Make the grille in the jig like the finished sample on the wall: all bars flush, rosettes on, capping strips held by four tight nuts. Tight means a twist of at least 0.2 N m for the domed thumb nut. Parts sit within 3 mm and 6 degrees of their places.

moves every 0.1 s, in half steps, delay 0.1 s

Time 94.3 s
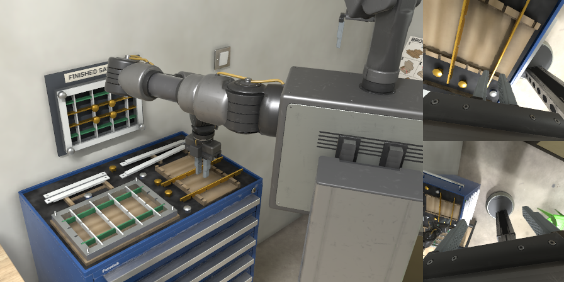C529 R608590552500600500596500473110e639527495 L496694543500600500578500437020e443604524

L541526522500522500500
L523524513502514500500
L512520506502508500500
L504512502
hold
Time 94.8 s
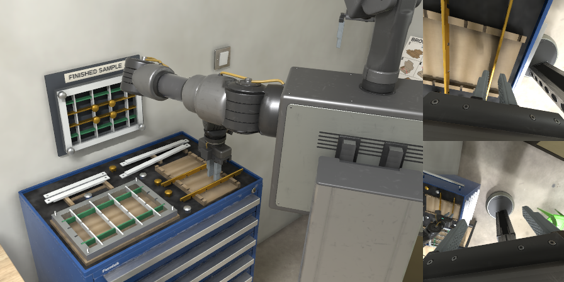C529 R608590552500600500596500473110e638527495 L506700548499600500566501425020e452608534

L500500500
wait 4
L500506500
L500512500
L500520500
L500524500
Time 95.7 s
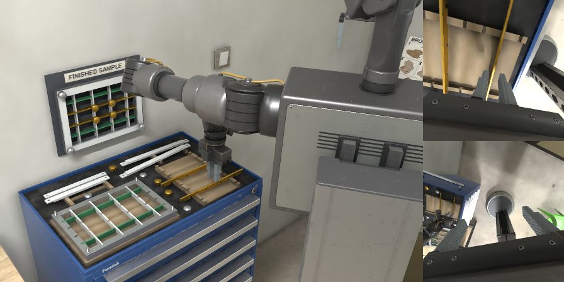C529 R608590552500600500596500473110e638527495 L506702548500600501566501425020e452609534

L500526500498500498500
L500524498
L500520498
L500514500
hold
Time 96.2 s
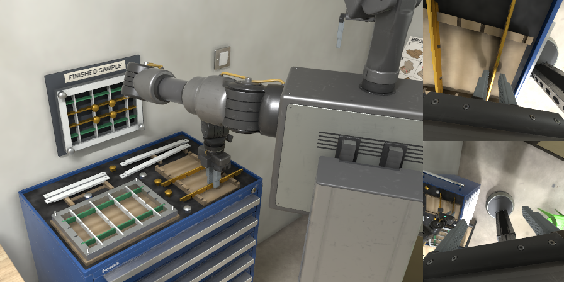C529 R608590552500600500596500473110e638527495 L506708548500600500566500425020e453612534

hold
hold
L502500500500500500480
hold
hold
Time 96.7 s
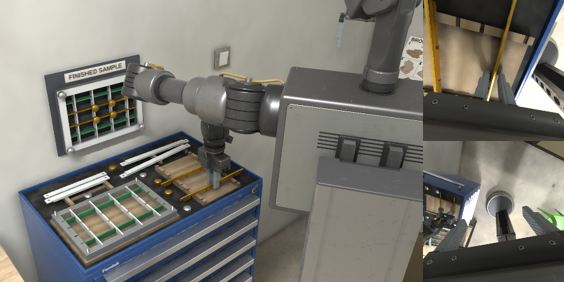C529 R608590552500600500596500473110e638527495 L506709548500600500566500424011e453613534

hold
L500496498
L500486498
L498472498
L490458496
